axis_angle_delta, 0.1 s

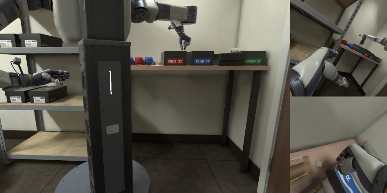R 388 -820 955, 5 -4 -100, 6 -100 4, 2, tips 15 34 124, 16 60 125, 6 44 74, -10 40 66, -21 39 60. L 237 123 764, -30 -93 -23, -87 36 -34, 96, tips 15 12 123, 21 -106 124, 4 -106 125, -13 -107 122, -28 -104 102. Base. Camera -727 171 854, 85 -47 -21, -49 -87 0

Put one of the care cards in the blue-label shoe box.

right position: 4.9 2.0 0.2; rotation: -0.09 0.02 1.00 16.6; gripper: 0.6; thumb: 0.0 -0.2 0.1; index: -0.1 0.2 0.1; middle: 0.0 0.0 0.0; ring: 0.0 0.0 0.0; little: 0.0 0.0 0.0
left position: 0.0 0.0 0.0
